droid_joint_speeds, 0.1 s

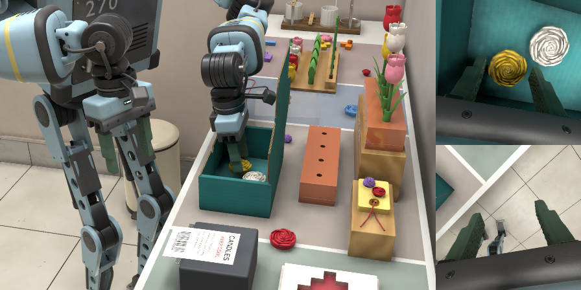R joints 90 54 -72 95 78 -91 39, 523 -334 1022, 14 0 -99, 0 -100 0, 66. L joints 82 -2 -84 64 57 -87 97, 524 -39 882, 17 9 -98, 51 -86 1, 56. Torso joints 492. Base. Camera 1205 -852 1547, -58 63 -51, 74 68 0

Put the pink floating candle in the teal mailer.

[0.00, 0.00, 0.00, 0.00, 0.00, 0.00, 0.00, 0.40, 0.26, 0.11, 0.25, 0.36, 0.16, -0.44, 0.07, 0.49, 0.000, 0.000, 0.000, 0.00]
